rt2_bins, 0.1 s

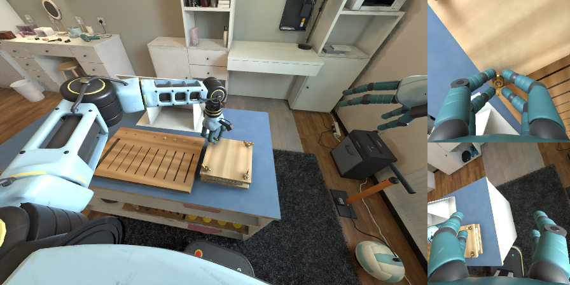R 554 -284 1092, 51 27 -82, -7 -93 -35, 112, tips 19 -66 131, 19 66 131, -19 66 131, -19 -66 131. L 526 144 871, 0 0 -100, -90 43 0, 9, tips 18 13 130, 19 -13 130, -19 -13 131, -19 12 131. Base. Head 17 50. Camera 128 21 1331, 62 19 -76, 29 -96 0

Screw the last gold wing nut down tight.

0 128 128 128 128 128 128 0 128 128 128 128 128 128 128 128 128 128 128 128 128 128 128 128 128 128 219 128 128 128 128 128 128 128 128 128 128 128 128 128 128 128 128 128
